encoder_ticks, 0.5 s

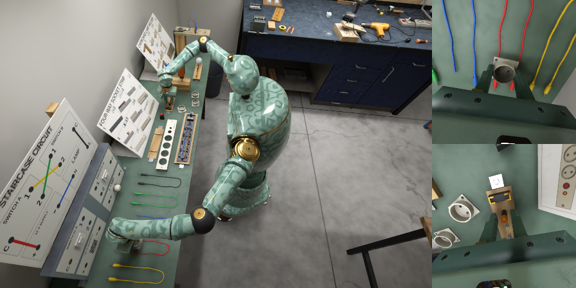R joints 119 42 -127 93 -99 76 -68, 550 -274 33, 0 0 -100, 100 1 0, 27. L joints 113 68 -115 66 128 -93 19, 521 570 59, 0 0 -100, 8 100 0, 41. Torso joints 232. Base. Camera 219 722 1085, 0 -56 -83, -99 -8 6
3404,2528,601,3105,917,2908,1280,27,3338,2820,736,2796,3503,988,2265,41,232,0,0,2048

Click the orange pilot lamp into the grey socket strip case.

3409,2528,602,3105,919,2914,1277,0,3338,2820,736,2796,3503,988,2265,31,232,0,0,2048
